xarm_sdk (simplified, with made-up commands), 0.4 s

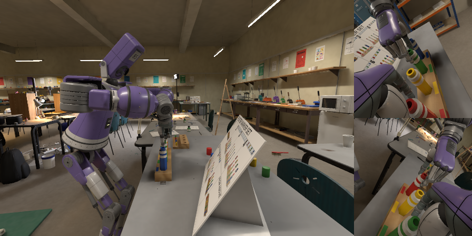R 454 -194 947, 0 0 -100, -13 99 0, 24, tips 15 20 124, 15 74 125, 6 44 74, -10 40 66. L 419 -34 946, -1 1 -100, -48 88 1, 25, tips 16 -19 125, 15 -74 126, 6 -44 74, -10 -40 66. Base. Camera 642 -903 1181, -17 97 -15, 99 17 -1
right.set_servo_cartesian([454.4, -193.7, 947.1, 179.7, -0.2, -172.6])
right.set_gripper_position(213)
right.move_thumb(14.9, 19.8, 124.2)
right.move_index(14.9, 74.2, 125.5)
right.move_middle(6.4, 43.5, 73.9)
right.move_ring(-10.0, 40.3, 66.0)
left.set_servo_cartesian([419.2, -34.1, 945.8, 179.4, -0.1, -151.4])
left.set_gripper_position(218)
left.move_thumb(15.6, -19.3, 124.7)
left.move_index(15.3, -74.2, 125.7)
left.move_middle(6.1, -43.7, 74.0)
left.move_ring(-9.9, -40.2, 66.0)
base.move(0.0, 0.0, 0.0)

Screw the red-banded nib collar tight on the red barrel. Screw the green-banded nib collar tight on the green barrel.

right.set_servo_cartesian([454.2, -193.5, 946.7, 180.0, -0.3, -123.0])
right.set_gripper_position(182)
right.move_thumb(14.9, 22.8, 124.2)
right.move_index(14.9, 70.2, 125.5)
right.move_middle(6.4, 43.7, 74.2)
right.move_ring(-10.0, 40.5, 65.6)
left.set_servo_cartesian([421.9, -36.2, 946.9, 179.9, 0.1, -102.8])
left.set_gripper_position(182)
left.move_thumb(15.6, -23.3, 124.7)
left.move_index(15.4, -70.2, 125.7)
left.move_middle(6.1, -43.8, 74.3)
left.move_ring(-9.9, -40.2, 66.1)
base.move(-0.1, 0.0, 0.0)
